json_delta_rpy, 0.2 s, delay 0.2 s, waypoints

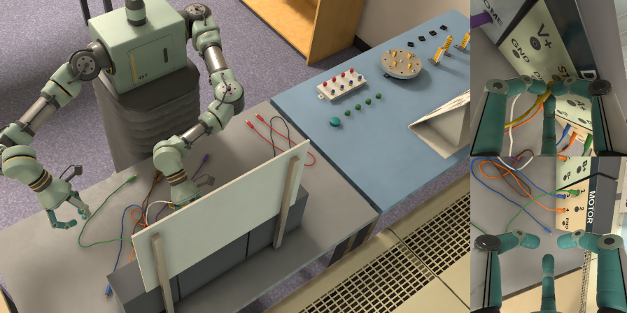R 492 -450 1088, 46 32 -83, 83 -48 28, 27, tips 0 -22 133, 19 11 132, -19 10 133. L 638 -151 976, 75 1 -66, 66 1 75, 9, tips 0 12 132, 12 -5 132, -12 -6 132. Base. Camera 1300 -538 2317, -49 37 -79, 57 82 3

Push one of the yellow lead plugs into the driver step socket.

{"right": {"position": {"x": 0.2, "y": -0.1, "z": 0.0}, "rotation": {"roll": 0.4, "pitch": -0.2, "yaw": -0.8}, "index": {"index_x": -0.4, "index_y": -0.7, "index_z": 0.2}, "middle": {"middle_x": -0.1, "middle_y": 0.0, "middle_z": 0.1}}, "left": {"position": {"x": 8.0, "y": -1.1, "z": 2.5}, "rotation": {"roll": -0.1, "pitch": -10.0, "yaw": 0.3}, "grip": 0.00, "thumb": {"thumb_x": 0.0, "thumb_y": -1.8, "thumb_z": -0.9}, "index": {"index_x": -18.1, "index_y": 2.9, "index_z": -13.0}, "middle": {"middle_x": 16.7, "middle_y": 4.1, "middle_z": -13.4}}, "base": {"forward": 0.2, "left": 0.0, "turn_left": 0.0}}
